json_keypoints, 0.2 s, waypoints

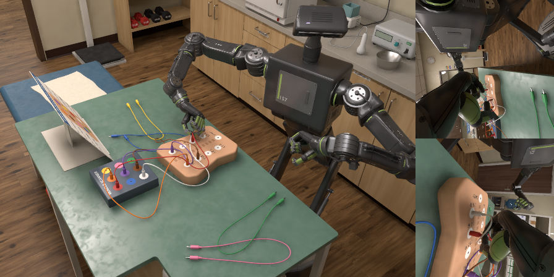R 398 -264 985, 63 39 -67, -52 85 0, 0, tips 16 39 106, 19 52 108, 7 46 63, -10 43 56, -22 42 51. L 364 147 1088, 44 -59 -68, 80 60 -1, 12, tips 18 -28 106, 18 -66 107, 7 -44 74, -10 -41 66, -21 -39 60. Base. Camera 1345 589 1989, -60 -50 -62, -64 77 1
{"right": {"points": [322.7, -310.9, 1065.8, 403.4, -272.9, 984.8, 392.9, -255.8, 984.9], "thumb": [16.1, 39.1, 106.2], "index": [19.3, 51.5, 108.0], "middle": [6.7, 45.5, 63.0], "ring": [-10.0, 42.7, 55.6], "little": [-22.1, 42.2, 50.7]}, "left": {"points": [311.2, 218.2, 1169.4, 376.7, 156.9, 1088.1, 351.4, 137.7, 1088.4], "thumb": [17.6, -27.9, 106.5], "index": [17.7, -65.7, 107.4], "middle": [6.6, -43.7, 74.0], "ring": [-9.6, -40.5, 66.0], "little": [-20.9, -38.8, 59.9]}, "base": [0.0, 0.0, 0.000]}

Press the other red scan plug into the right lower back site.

{"right": {"points": [322.3, -310.0, 1066.3, 402.4, -271.9, 984.8, 391.9, -254.8, 985.0], "thumb": [18.1, 46.1, 101.2], "index": [20.3, 46.5, 102.0], "middle": [6.6, 44.5, 67.0], "ring": [-10.0, 41.7, 59.6], "little": [-21.5, 41.4, 51.5]}, "left": {"points": [312.0, 217.3, 1169.4, 377.6, 156.1, 1088.1, 352.0, 136.7, 1088.4], "thumb": [17.7, -28.2, 106.3], "index": [17.7, -65.8, 107.3], "middle": [6.6, -43.7, 74.1], "ring": [-9.7, -40.6, 65.4], "little": [-20.7, -38.7, 60.0]}}
